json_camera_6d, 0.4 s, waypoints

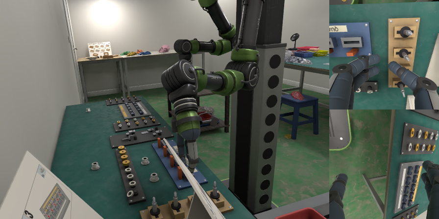R 70 -102 1334, -37 93 8, -81 -27 -52, 126, tips 0 -75 146, 12 74 147, -12 74 147. L 66 147 662, 6 94 32, 19 31 -93, 15, tips 0 17 146, 12 -15 146, -12 -15 146. Base. Camera 450, -6 -95 -31
{"right": {"position": [0.070, -0.102, 1.334], "rotation": [0.459, 0.254, -0.851, -0.810, -0.275, -0.518], "gripper": 0.126, "thumb": [0.000, -0.075, 0.146], "index": [0.012, 0.074, 0.147], "middle": [-0.012, 0.074, 0.147]}, "left": {"position": [0.066, 0.147, 0.662], "rotation": [0.981, -0.119, 0.156, 0.186, 0.309, -0.933], "gripper": 0.015, "thumb": [0.000, 0.017, 0.146], "index": [0.012, -0.015, 0.146], "middle": [-0.012, -0.015, 0.146]}, "base": [0.000, 0.000, 0.000]}

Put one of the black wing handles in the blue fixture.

{"right": {"position": [0.070, -0.102, 1.334], "rotation": [0.455, 0.255, -0.853, -0.812, -0.274, -0.515], "gripper": 0.126, "thumb": [0.000, -0.075, 0.146], "index": [0.012, 0.074, 0.147], "middle": [-0.012, 0.074, 0.147]}, "left": {"position": [0.077, 0.179, 0.613], "rotation": [0.989, -0.099, 0.109, 0.134, 0.306, -0.943], "gripper": 0.014, "thumb": [0.000, 0.016, 0.146], "index": [0.012, -0.015, 0.146], "middle": [-0.012, -0.015, 0.146]}, "base": [0.000, 0.000, -0.001]}
